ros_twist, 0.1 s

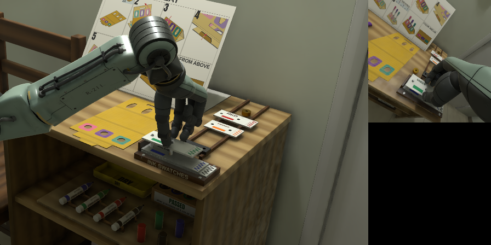R 526 -237 66, 0 1 -100, 97 24 0, 25, tips 20 34 148, 31 77 149, 8 80 150, -14 51 67. Camera -122 -898 537, 65 63 -43, 73 -68 9

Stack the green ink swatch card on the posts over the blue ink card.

twist: {linear: {x: 0.002, y: -0.002, z: -0.024}, angular: {x: 0.00, y: 0.00, z: 0.00}}
gripper: {position: 0.010}
thumb: {thumb_x: 0.000, thumb_y: 0.000, thumb_z: 0.000}
index: {index_x: 0.000, index_y: 0.000, index_z: 0.000}
middle: {middle_x: 0.000, middle_y: 0.000, middle_z: 0.000}
ring: {ring_x: 0.000, ring_y: 0.000, ring_z: 0.000}
